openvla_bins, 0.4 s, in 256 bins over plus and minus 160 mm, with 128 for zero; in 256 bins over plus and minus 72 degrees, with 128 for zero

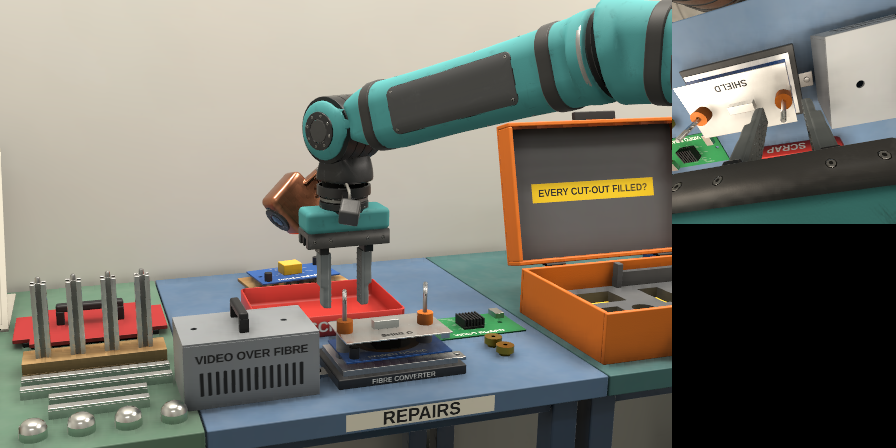R 11 96 1121, 1 97 23, -95 7 -29, 40. Camera 454, 0 -97 -23

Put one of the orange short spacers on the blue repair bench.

127 142 131 128 128 128 93
